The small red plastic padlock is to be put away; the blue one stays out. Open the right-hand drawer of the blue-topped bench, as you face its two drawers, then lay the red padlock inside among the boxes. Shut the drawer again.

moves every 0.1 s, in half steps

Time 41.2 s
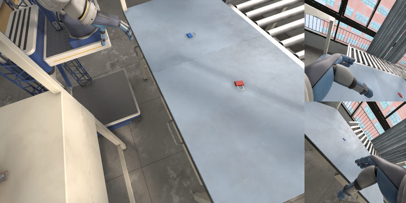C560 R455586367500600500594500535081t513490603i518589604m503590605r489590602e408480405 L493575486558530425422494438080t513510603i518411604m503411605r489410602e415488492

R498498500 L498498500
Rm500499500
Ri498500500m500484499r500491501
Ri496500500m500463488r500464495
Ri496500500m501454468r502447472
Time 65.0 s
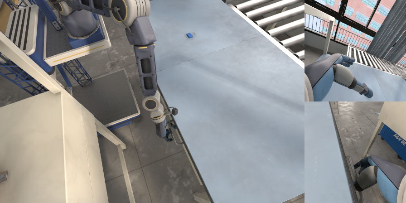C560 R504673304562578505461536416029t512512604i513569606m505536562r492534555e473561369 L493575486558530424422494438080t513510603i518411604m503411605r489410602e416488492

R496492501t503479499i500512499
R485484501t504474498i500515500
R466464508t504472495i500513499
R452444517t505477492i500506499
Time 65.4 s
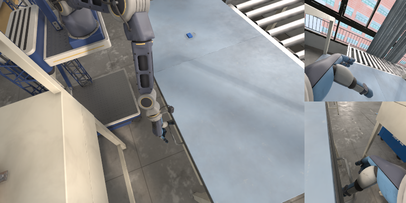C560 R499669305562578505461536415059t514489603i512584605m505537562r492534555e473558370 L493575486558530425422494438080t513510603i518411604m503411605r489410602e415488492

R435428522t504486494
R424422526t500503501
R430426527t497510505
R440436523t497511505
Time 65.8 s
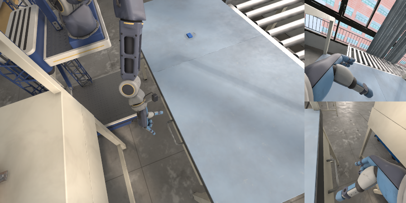C560 R485653310562578504461536415059t514488602i512583606m505536562r492534555e473542375 L493575486558530424422494438080t513510603i518411604m503411605r489410602e415488492

R457454514e481450502
R474472509
R487488504
R496496501
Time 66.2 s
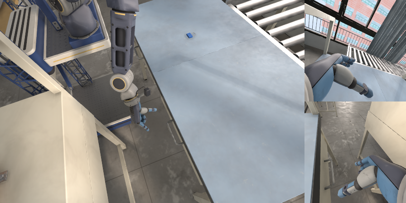C560 R480648312562578504461536415055t513492604i512583606m505536562r492534555e470535375 L493575486558530425422494438080t513510603i518411604m503411605r489410602e415488492

hold
hold
hold
hold
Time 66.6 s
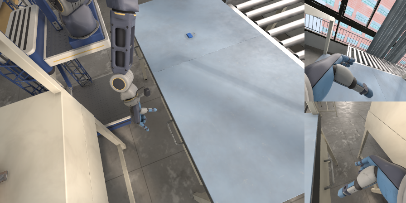C560 R480648312562578505461536415055t513492604i512583606m505536562r492534555e470535375 L493575486558530425422494438080t513510603i518411604m503411605r489410602e415488492

hold
hold
hold
hold
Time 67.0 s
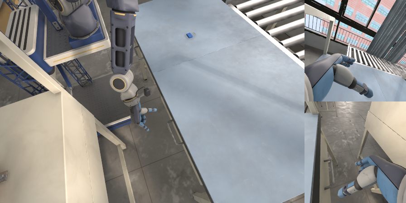C560 R480648312562578505461536415055t513492604i512583606m505536562r492534555e470535375 L493575486558530425422494438080t513510603i518411604m503411605r489410602e415488492

done
